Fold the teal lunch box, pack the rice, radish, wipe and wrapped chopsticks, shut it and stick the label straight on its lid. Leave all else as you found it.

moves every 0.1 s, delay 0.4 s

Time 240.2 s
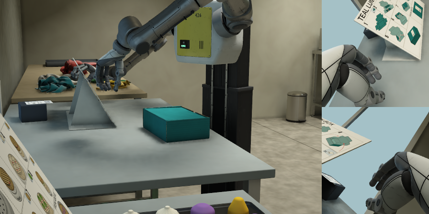C511 R389572805438553442466415459025t515530634i524571635m506572636r489573632e490524889 L451559642500600500581500442024t515469634i524430635m507429635r488429631e546469615

hold
R496503488500495500500
R492508476500491500500t500499500i500501500
R488511466500487500500
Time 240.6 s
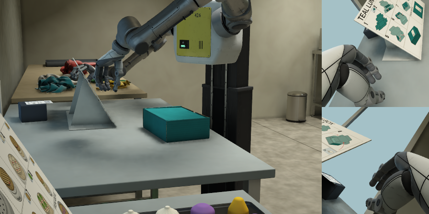C511 R389572805438553442466415459025t515530634i524571635m506572636r489573632e490524889 L451559642500600500581500442024t515469634i524430635m507429635r488429631e546469615

R487513461500485500500t500499500i500501500m500501500r500501500
R486513459501484500500
R486512460501485500500
R488510462500486500500
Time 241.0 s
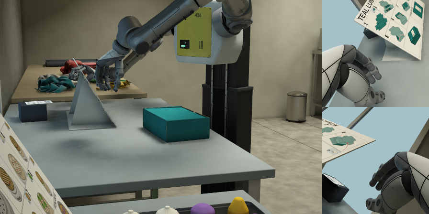C511 R387575797444553437470415456026t515530634i524571635m506572636r489573632e477524886 L451559642500600500581500442024t515469634i524430635m507429635r488429631e546469615

R490509465500488500500
R491506468500491500500
R492504471499493499500
R493504472499494499500
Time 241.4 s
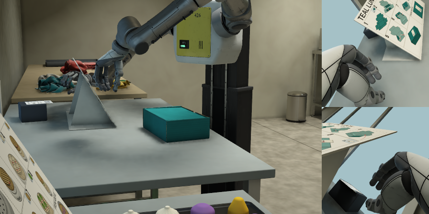C511 R381581779459553425481415450027t515529634i524572635m506573636r489573632e457528875 L451559642500600500581500442024t515469634i524430635m507429635r488429631e546469615

R493504472500494500500
R493504472500494500500
R493503473499494500500
R495503476499495500500
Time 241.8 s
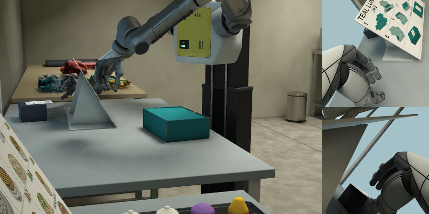C511 R377584765470552420487415450027t515529634i524572635m506573636r489573632e447534865 L451559642500600500581500442024t515469634i524430635m507429635r488429631e546469615

R496502481500496500500
R498500490
hold
R502499500
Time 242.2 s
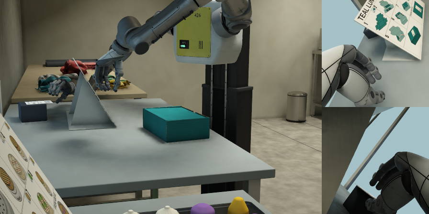C511 R373586753477551417492414450027t515529634i524572635m506573636r489574632e439539855 L451559642500600500581500442024t515469634i524430635m507429635r488429631e546469615

hold
R501499499
R500499495
R499499491
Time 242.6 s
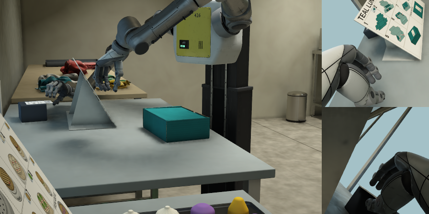C511 R372587749480551416493414449027t515529634i524572635m506573636r489574632e438539853 L451559642500600500581500442024t515469634i524430635m507429635r488429631e546469615

R498499488
R498500486
R498499487
R498498488
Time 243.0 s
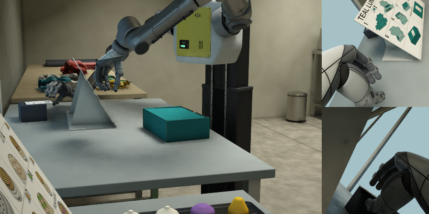C511 R372587747480551416493414449027t515529634i524572635m506573636r489574632e437540852 L451559642500600500581500442024t515469634i524430635m507429635r488429631e546469615

R500497491
R500497493
R500497496
R501498499
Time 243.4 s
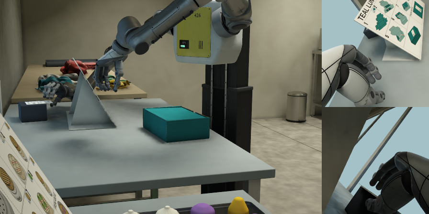C511 R370587742480551416493414449027t515529634i524572635m506573636r489574632e436542848 L451559642500600500581500442024t515469634i524430635m507429635r488429631e546469615

hold
Rt500501500i500498500m500498500r500497500
Rt501504500i500495500m500494500r500494500
Rr500494500
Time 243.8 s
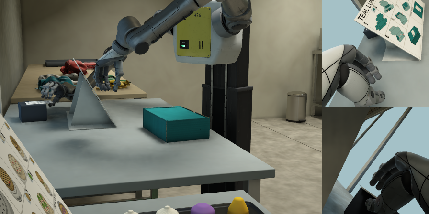C511 R370587739480551416493414449027t515529634i524572635m506573636r489574632e435543847 L451559642500600500581500442024t515469634i524430635m507429635r488429631e546469615

Rt501504501i500495500m500494500r500494500
Rt500503501i500495500m500494500r500494500
Rt501504500i500495500m500494500r500494500
Rt501506500i500494500m500494500r500494499
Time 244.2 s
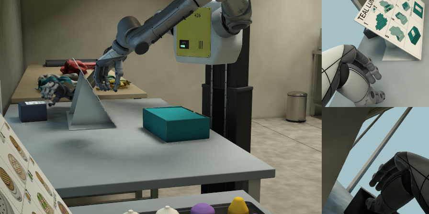C511 R370587739480551416493414449020t516532634i524568636m506568636r489568632e435543847 L451559642500600500581500442024t515469634i524430635m507429635r488429631e546469615

Rt501506500i500494500m500494500r500494499
Rt501505500i500494500m500494500r500494500
Rt501506500i500495500
Rt500504499i500498499m500499499r500496500
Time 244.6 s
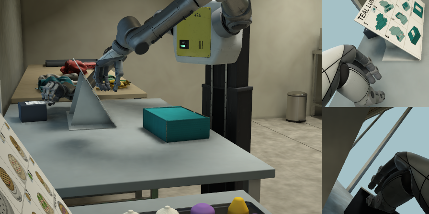C511 R370587739480551416493414449008t516537635i525562636m506561636r489561632e435543847 L451559642500600500581500442024t515469634i524430635m507429635r488429631e546469615

Rt501509497i499496498m500498498r500496500
Rt501510496i499495497
Rt501509497m500497498
Rt500507497i499494497r500498499
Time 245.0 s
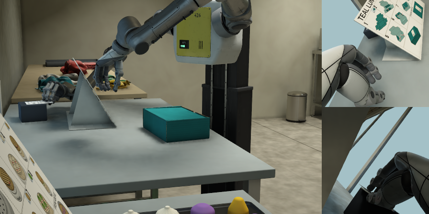C511 R370587739480551416493414449002t517540635i525558636m506557636r489555632e435543847 L451559642500600500581500442024t515469634i524430635m507429635r488429631e546469615

Rt500507498
Rt500507498
hold
R502496500e497496499
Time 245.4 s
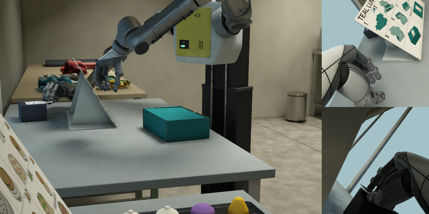C511 R370587739480551416493414450000t517542634i525559636m507557635r489553632e435543847 L451559642500600500581500442024t515469634i524430635m507429635r488429631e546469615

R502492500e496493501
R500487500t500507497i499494498
R497483500500499500500t500507498m500499500
R493479499500498500500t500507497
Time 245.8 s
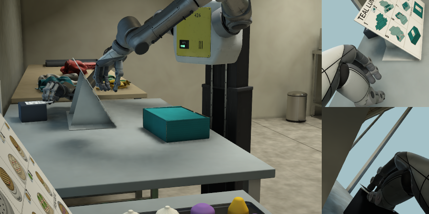C511 R370586739480551416493414450000t517542634i525558635m507557635r489552631e435542847 L451559642500600500581500442024t515469634i524430635m507429635r488429631e546469615

R489476499500498500500t500507498
R486473500500497500500t500505498i499496499
R484472502500497500500t499505499i499497499m500498499
R485472507500498501500t499505498
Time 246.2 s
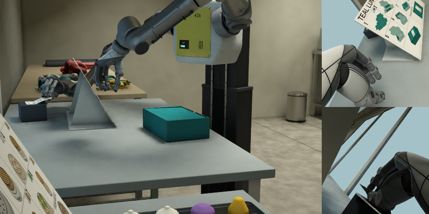C511 R368580739481551416494414449000t517543634i525557635m507556635r489551631e433538848 L451559642500600500581500442024t515469634i524430635m507429635r488429631e546469615

R488473514t499505498
R495478525500502500500t499505498
R502483536500504500500t499506498
R507488544500505500500t499506498
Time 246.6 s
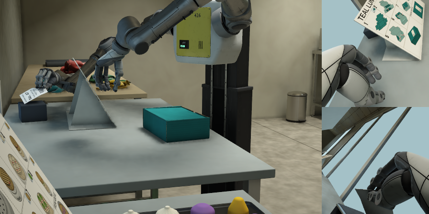C511 R361569740484551415496414449000t517543634i524556635m507556635r489551631e428530847 L451559642500600500581500442024t515469634i524430635m507429635r488429631e546469615

R509490547499506500500t499505498
R511491548499507500500t499505498m499497498e518475527
R512492549500507500500t499505498
R515494549500508500500t499506499
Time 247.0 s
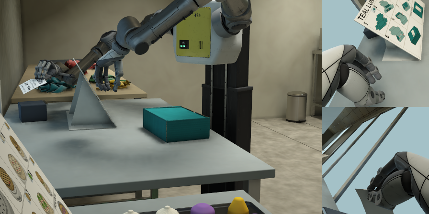C511 R360562755480551417493414449000t517543633i524556635m507556635r489551631e433521857 L451559642500600500581500442024t515469634i524430635m507429635r488429631e546469615

R518497549500510501500t499506498i500498499m500498499
R520498551500511501500t499506498
R521499549499511500500t498505498
R520500543499510500500t498505499i499497499e511468507
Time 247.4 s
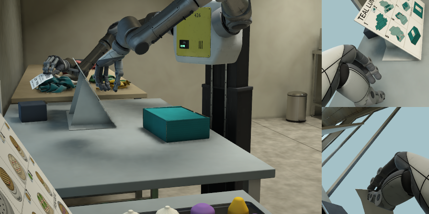C511 R365558777471551419487414450000t517543633i524556635m506555634r489551631e442508869 L451559642500600500581500442024t515469634i524430635m507429635r488429631e546469615

R516500534500508500500t498505499e505475502
R509499518t498505499e502487500
R503499506t498505498
R501499501t498505498i500496499m500497499
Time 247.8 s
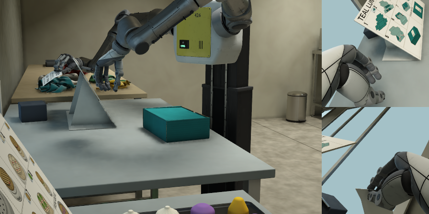C511 R372558798458551425479414454000t517543633i525557635m506555634r489551631e449492875 L451559642500600500581500442024t515469634i524430635m507429635r488429631e546469615

Rt498505498
Rt498505499
Rt498506498
Rt498506498
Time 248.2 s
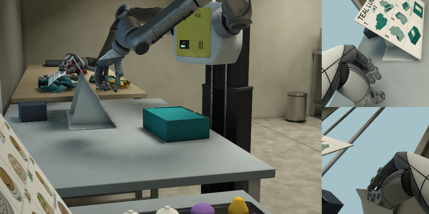C511 R374558802455551426478414454000t517543634i524557635m506555634r489551631e450488875 L451559642500600500581500442024t515469634i524430635m507429635r488429631e546469615

R502499501t498506498m500497498
Rt498506498
Rt498506498
Rt498506498
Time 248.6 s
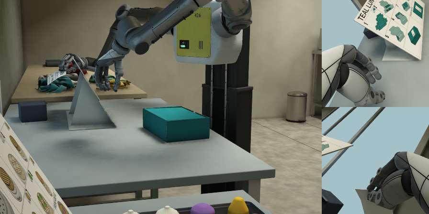C511 R374558803455551426478414454000t517543634i525556635m506555635r489551631e450488875 L451559642500600500581500442024t515469634i524430635m507429635r488429631e546469615

Rt497506498
Rt497506498 B499501499
Rt497506498 B496506496
Rt497506498 B491513491
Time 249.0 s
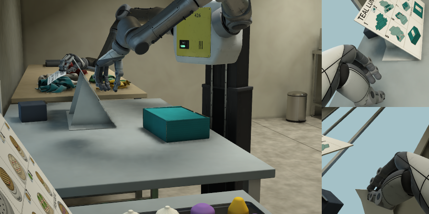C511 R374559803455551426478414454000t517543634i525556635m507555634r489551631e450488875 L451559642500600500581500442024t515469634i524430635m507429635r488429631e546469615

Rt497506498 B487520487
Rt497506498m500496498 B482526483
Rt497506498 B478532478
Rt497506498 B475538474
Rt497506498 B472544471
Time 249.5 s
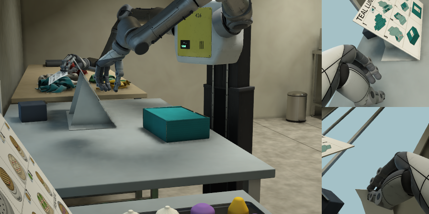C511 R377559805454551427477414454000t517543634i525556635m507555634r489551631e455488876 L452559643500600500581500441024t515469634i524430635m507429635r488429631e547469615

Rt497506498 B469547469
Rt497506498 B466552466
Rt497506498 B464555464
Rt497506498 B463557462
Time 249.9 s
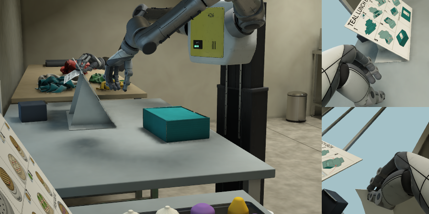C511 R400559812449551431474414456000t517543634i525556635m507555634r489551631e486488878 L462559645500600500576500435024t515469634i524430635m507429635r488429631e556469609

Rt497506498 B463558461
Rt497506498 B462559460
Rt497506498 B462559461
Rt497506498 B463557462
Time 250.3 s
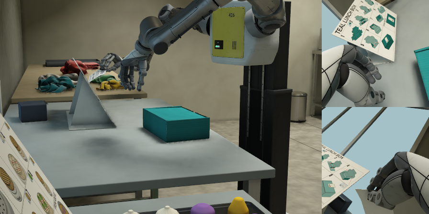C511 R433558820442551436469414459000t517543634i525556635m507555634r489551631e526488876 L477559647500600500568500427024t515469634i524430635m507429635r488429631e566469602

Rt497506498 B464556463
Rt497506498 B466552465
Rt497506498 B468549467
Rt497506498 B470545470
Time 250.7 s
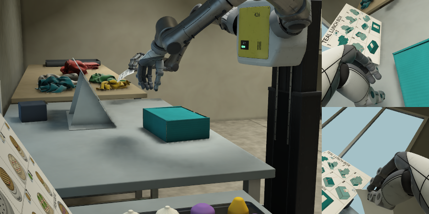C511 R470558825435551444465414463000t517543634i525556635m507555634r489551631e569488869 L493559648500600500559500419024t515469634i524430635m507429635r488429631e576469592

Rt497506498 B473540473
Rt497506498 B477535476
Rt497506498 B481529481
Rt497506498 B485523485
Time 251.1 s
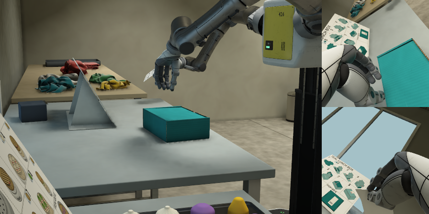C511 R502558826429551451461414467000t517543634i525556635m507555634r489551631e605488860 L507559647500600500550500414024t515469634i524430635m507429635r488429631e583469584

Rt497506498 B489516489
Rt497506498 B494509494
Rt498506498
Rt498506498
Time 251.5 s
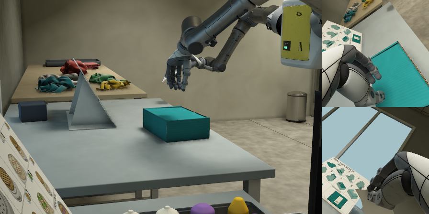C511 R523558824426551456459414470000t517543634i525556635m507555634r489551631e626488852 L516559646500600500545500411024t515469634i524430635m507429635r488429631e587469578

Rt498506498
Rt498506498
Rt498506498
Rt498506498
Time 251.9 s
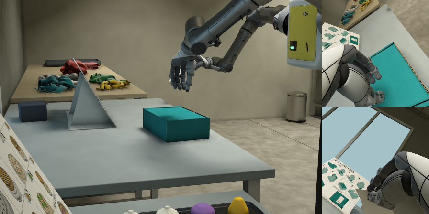C511 R528558823425551457458414470000t517543634i525556635m507555634r489551631e630488850 L518559645500600500543500410024t515469634i524430635m507429635r488429631e588469577

Rt498506498
Rt498506498
Rt498506498
Rt498506498
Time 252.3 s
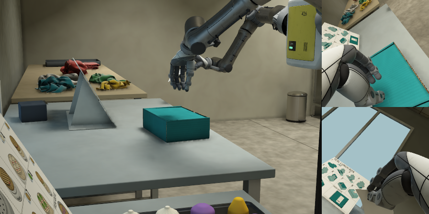C511 R528558823425551457459414470000t517543634i525556635m507555634r489551631e629488850 L518559645500600500543500410024t515469634i524430635m507429635r488429631e588469576

R501498494t498506498 L501499494500499500500
R499498480499498499500t498506498 L500499480500497500500
R497498466497496497500t498506498 L499500468500495500500
R496497456497496496500t498506498 L499500463500495500500
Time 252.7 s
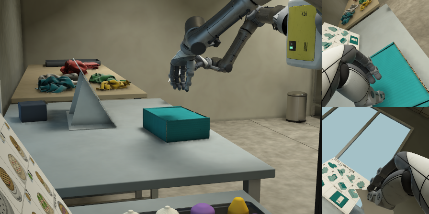C511 R528559824425551457458414470000t517543634i525556635m507555634r489551631e629488851 L518559646500600500543500410024t515469634i524430635m507429635r488429631e588469576

R496497450496495496500t498506498 L499500467500495500500
R495498448496494496500t498506498 L500500478
R495498448496494495500t498506498 L500499488500498500500
R495498448496494495500t498506498e492522500
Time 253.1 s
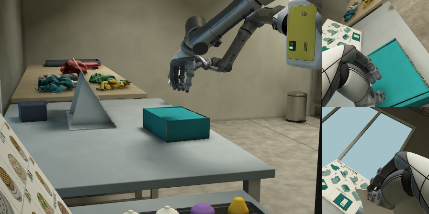C511 R527559813428552453457414471000t517543634i525556635m507555634r489551631e629489851 L517559636500600500548500412024t515469634i524430635m507429635r488429631e593470571

R495498447496494496500t498506498i499497499e492525499
R495497447496494496500t498506498
R495497447496495495500t498506498
R495497446496495495500t498506498
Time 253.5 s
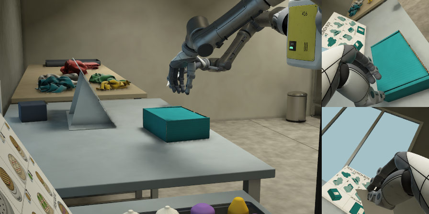C511 R524558790436553444453416473000t517543634i525556635m507555634r489551631e627498851 L517559628500600500552500414024t515469634i524430635m507429635r488429631e595470569

R495498446496494496500t498506498
R494498447496494496500t498506498e478537487
R494498447496494495500t498506498e473530486
R495498446496494495500t498506498e465522484
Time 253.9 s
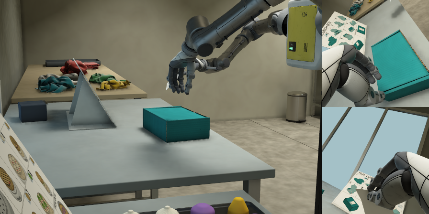C511 R522558769443553437451417474000t517543634i525557635m507555634r489551631e625509850 L517559628500600500552500414024t515469634i524430635m507429635r488429631e595470569

R495498446496494495500t498506498
R494498447496494495500t498506498
R494499446496494495500t498506498
R494499447497495495500t498506498
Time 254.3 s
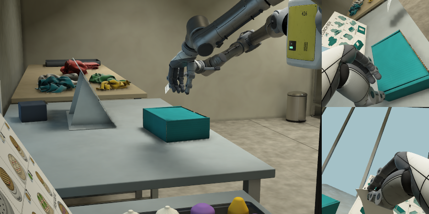C511 R519558746452552429447419475000t517543634i525557635m507555634r489551631e616525845 L517559628500600500552500414024t515469634i524430635m507429635r488429631e595470569

R494498448497495496500t498506498
R494498447496494496500t498506498
R494499447496494495500t498506498
R494499447496495495500t498506498
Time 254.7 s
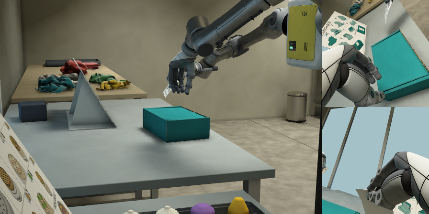C511 R516558719464550421443421476000t517543634i525557635m507555634r489551631e592530834 L517559628500600500552500414024t515469634i524430635m507429635r488429631e595470569

R494500447497495495500t498506498
R494500448497495495500t498506498e468511459
R494499452497495496500t498506498
R495499459497496497500t498506498
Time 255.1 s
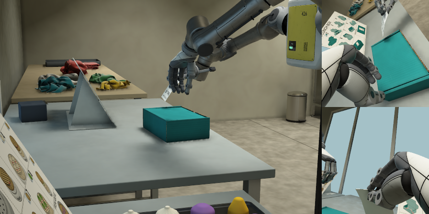C511 R513557695474546415440423476000t517543634i525557635m507555634r489551631e576535819 L517559628500600500552500414024t515469634i524430635m507429635r488429631e595470569

R496500470498498497500t498506498
R498500485499499499500t498506498
R500499497500500500500t498506498
Rt498506498
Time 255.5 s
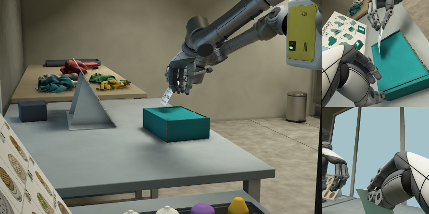C511 R511557673484543411437426475000t517543634i525557635m507555634r489551631e564540803 L517559628500600500552500414024t515469634i524430635m507429635r488429631e595470569

Rt498506498
Rt498506498
Rt498506498
R500500501t498506498 L500499501
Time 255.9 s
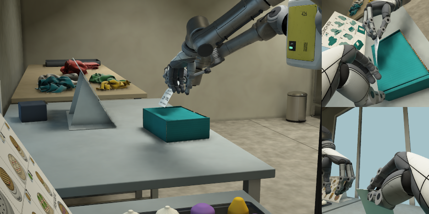C511 R510557667486542410437427475000t517543634i525557635m507555634r489551631e562540800 L517559628500600500552500414024t515469634i524430635m507429635r488429631e595470569

R499500501t498506498
Rt498506498
Rt498506498
Rt498506498
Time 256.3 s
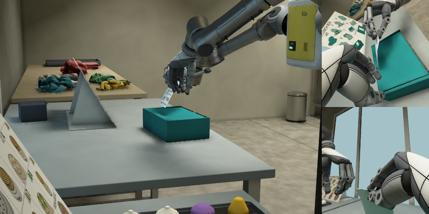C511 R510557667486542411436427475000t517543634i525557635m507555634r489551631e562540800 L517559628500600500552500414024t515469634i524430635m507429635r488429631e595470569

Rt498506498 L501500501
R501507500500499500500t498506498 L497508510501503499500
R500516500500498500500t498506498 L492518521502507497500
R501522501500498500500t498506498 L487525528503510496500
R503523502500498500500t498506498 L486526531503511496500
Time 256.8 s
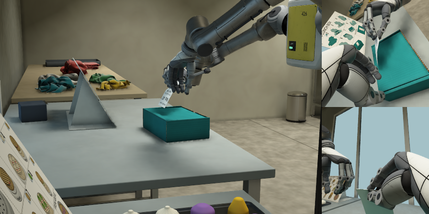C511 R510557667486542411436427475000t517543634i525557635m507555634r489551631e562540800 L516559628500600500552500414024t515469634i524430635m507429635r488429631e595470569

R507521503t498506498 L491519524502508498500
R511518504t498506498 L497509513501504499500
R513516504t498506498 L501502504
R512516503t498506498
